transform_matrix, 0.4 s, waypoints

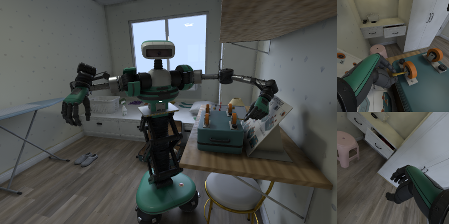R 424 -489 1116, 1 1 -100, 82 -57 0, 42, tips 15 18 125, 21 75 125, 4 76 125, -12 76 122, -28 78 109. L 572 270 1030, -38 -44 -81, -76 65 0, 2, tips 13 -34 124, 16 -57 126, 6 -45 63, -10 -43 56, -22 -42 51. Base. Camera 1138 -413 1336, -88 38 -30, 41 91 -4
right matrix: 0.570 0.822 0.007 0.424 0.822 -0.570 0.007 -0.489 0.010 0.002 -1.000 1.116; gripper: 0.042; thumb: 0.015 0.018 0.125; index: 0.021 0.075 0.125; middle: 0.004 0.076 0.125; ring: -0.012 0.076 0.122; little: -0.028 0.078 0.109
left matrix: -0.531 -0.758 -0.379 0.572 -0.617 0.652 -0.440 0.270 0.580 0.000 -0.814 1.030; gripper: 0.002; thumb: 0.013 -0.034 0.124; index: 0.016 -0.057 0.126; middle: 0.006 -0.045 0.063; ring: -0.010 -0.043 0.056; little: -0.022 -0.042 0.051
base: 0.000 0.000 0.000

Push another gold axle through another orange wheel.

right matrix: 0.570 0.822 0.008 0.423 0.821 -0.570 0.008 -0.490 0.011 0.002 -1.000 1.116; thumb: 0.015 0.019 0.124
left matrix: -0.533 -0.755 -0.381 0.573 -0.614 0.656 -0.439 0.271 0.582 0.000 -0.813 1.031; gripper: 0.000; thumb: 0.018 -0.048 0.120; index: 0.019 -0.041 0.120; middle: 0.006 -0.044 0.063; ring: -0.010 -0.044 0.055; little: -0.022 -0.042 0.050
